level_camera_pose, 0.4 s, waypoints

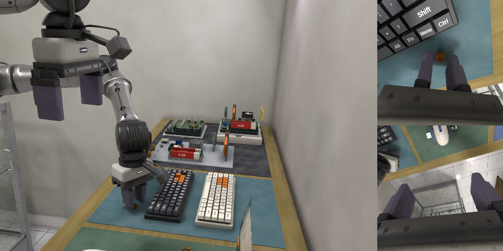R -184 119 475, 0 100 0, -28 0 -96, 94. L -132 424 694, 0 100 0, -71 0 -70, 24. Base. Camera 452, 1 30 95, 100 -3 0
R454530369500600500472500404094 L467606423500600500429500430024 B500500500

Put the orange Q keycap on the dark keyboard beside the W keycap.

L467610423500600500429500430024
